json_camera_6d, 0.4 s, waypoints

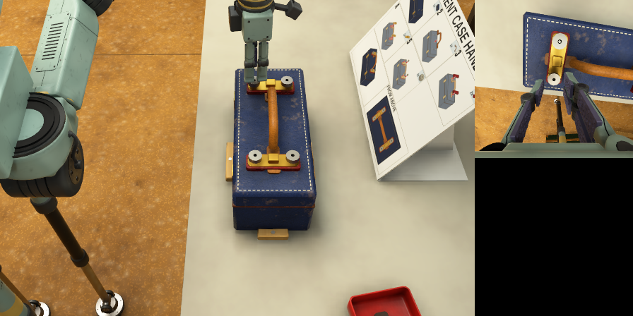R 34 -185 972, 1 62 78, 12 78 -62, 33. Base. Camera 1639, -1 -62 -78
{"arm": {"position": [0.034, -0.185, 0.972], "rotation": [0.992, -0.104, 0.065, 0.122, 0.776, -0.619], "gripper": 0.033}, "base": [0.000, 0.000, 0.000]}

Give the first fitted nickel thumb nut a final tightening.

{"arm": {"position": [0.035, -0.168, 0.993], "rotation": [0.993, -0.103, 0.063, 0.120, 0.778, -0.616], "gripper": 0.033}, "base": [0.000, 0.000, 0.000]}
